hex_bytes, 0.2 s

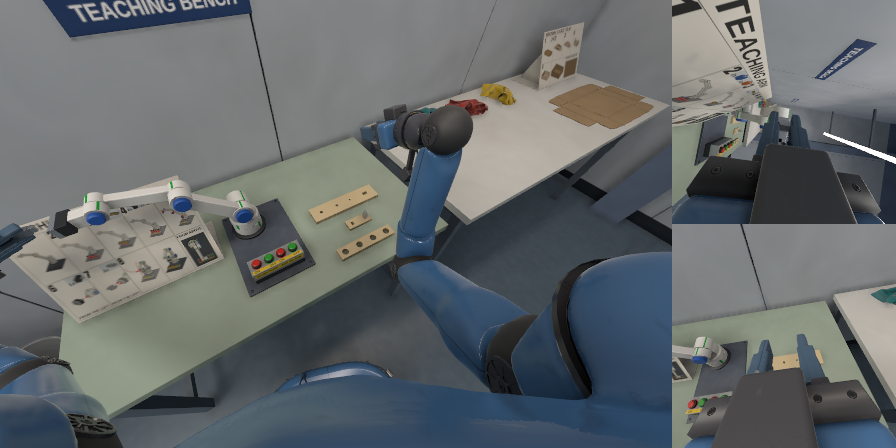R 90 319 526, -39 47 79, 88 -6 47, 36. L -695 427 295, 49 0 87, 0 -100 0, 17. Base. Camera 1507, 0 80 60, 100 0 0

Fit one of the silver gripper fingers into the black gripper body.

8008008008008008009E47A88028A77E780380AFFF800800800
